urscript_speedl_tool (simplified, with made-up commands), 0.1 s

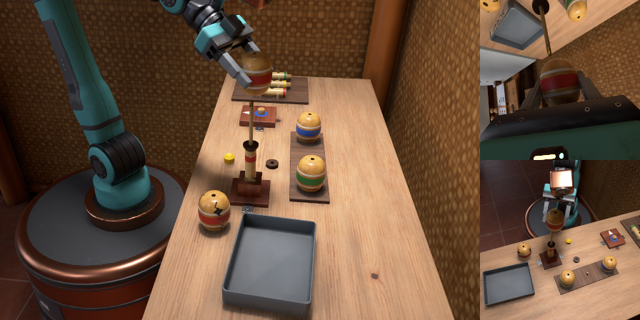R 31 324 766, 64 59 -50, 62 0 79, 63. Camera 616, 0 56 83, 100 0 0

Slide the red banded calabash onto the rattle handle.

speedl(in_tool([0.008, -0.002, 0.005, 0.00, 0.00, 0.00]), a=5)
rq_move(121)
